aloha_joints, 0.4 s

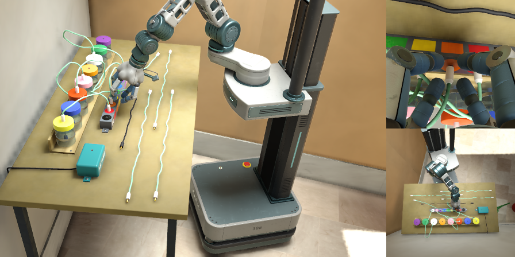R joints 49 -74 27 112 14 20 -19, 617 -7 83, 41 -7 -91, 75 60 29, 30, tips 0 -25 158, 25 0 157, 0 24 157, -25 0 158. Torso joints 581. Base. Camera 734 1453 1049, -23 -76 -61, -97 24 6
[0.854, -1.285, 0.473, 1.946, 0.252, 0.352, -0.328, 0.19, 0.000, -0.025, 0.158, 0.025, 0.000, 0.157, 0.000, 0.024, 0.157, -0.025, 0.000, 0.158, 0.581, 0.000, 0.000, 0.000]

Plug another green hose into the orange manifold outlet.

[0.806, -1.163, 0.560, 1.804, 0.200, 0.449, -0.388, 0.19, 0.000, -0.025, 0.158, 0.026, 0.000, 0.157, 0.000, 0.024, 0.157, -0.025, 0.000, 0.158, 0.581, 0.000, 0.000, 0.000]
